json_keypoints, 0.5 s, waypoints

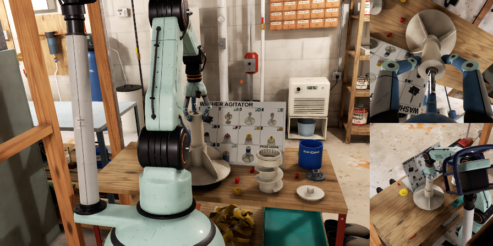R 429 24 996, -1 1 -100, 13 99 0, 46, tips 0 -31 146, 29 15 146, -25 16 146. Base. Camera -765 -282 1409, 90 27 -33, 26 -96 -7
{"arm": {"points": [431.2, 23.0, 1116.0, 425.0, -9.1, 995.8, 433.8, 56.6, 996.2], "thumb": [0.0, -31.0, 145.9], "index": [28.8, 14.6, 146.2], "middle": [-25.2, 16.5, 145.7]}, "base": [0.0, 0.0, 0.000]}

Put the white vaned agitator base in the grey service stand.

{"arm": {"points": [431.6, 24.1, 1094.0, 427.9, -1.2, 974.0, 434.8, 49.8, 974.0], "thumb": [0.0, -10.7, 138.0], "index": [0.7, 2.7, 133.1], "middle": [-2.9, 0.7, 133.8]}, "base": [-0.6, 0.3, 0.000]}
